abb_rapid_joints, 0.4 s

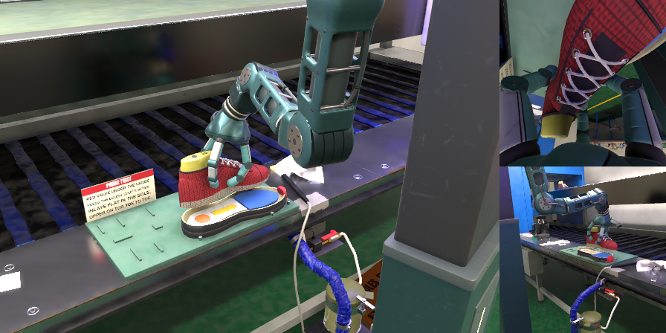R joints 28 2 101 26 -75 168, 407 -81 894, -6 33 -94, -98 16 11, 53, tips 0 -51 152, 21 12 149, -25 15 151. Torso joints 804. Base. Camera -250 583 1400, 58 -68 -45, -76 -65 0
MoveAbsJ [28.5,1.6,100.7,25.6,-74.7,167.7], vmax, fine, tool0;
g_MoveTo 53.2;
Set_thumb [0.0,-51.3,152.5];
Set_index [20.9,12.1,149.4];
Set_middle [-25.3,14.6,150.7];
Set_torso [803.9];
Set_base [0.0,0.0,0.0];

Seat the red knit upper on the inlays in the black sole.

MoveAbsJ [30.0,-6.0,109.6,25.4,-75.9,168.2], vmax, fine, tool0;
g_MoveTo 38.6;
Set_thumb [0.0,-22.4,146.2];
Set_index [8.0,0.1,141.5];
Set_middle [-8.3,0.6,141.7];
Set_base [0.1,0.0,0.0];
